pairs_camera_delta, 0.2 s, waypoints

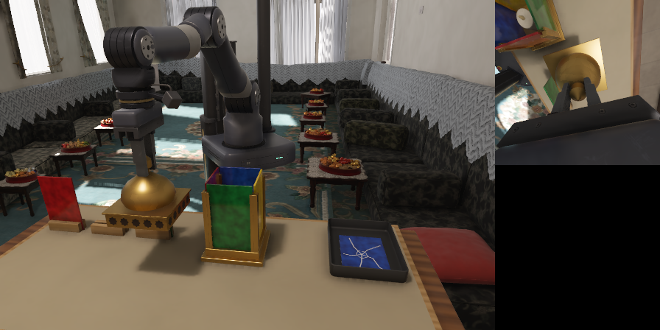R -200 4 684, 3 94 34, -18 34 -92, 27. Base. Camera 474, -3 -94 -34

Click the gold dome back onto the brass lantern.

position x=+13 y=-48 z=-12 rotation rx=-0.1 ry=+0.0 rz=+0.0 grip=-27 | base forward=+0 left=+0 turn_left=+0.0
